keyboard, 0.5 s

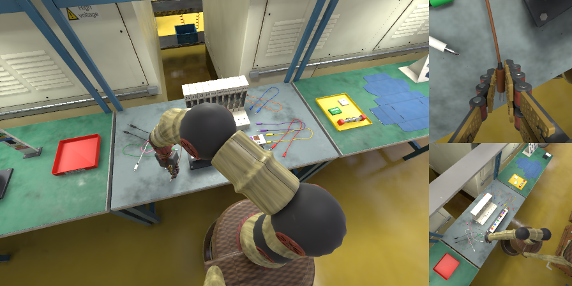R -209 867 344, 2 99 -12, 95 -6 -30, 12. Base. Camera 927, 0 86 52, 100 0 0

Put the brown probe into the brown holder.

> d25 r110 w53 i18 e19 l8 x5
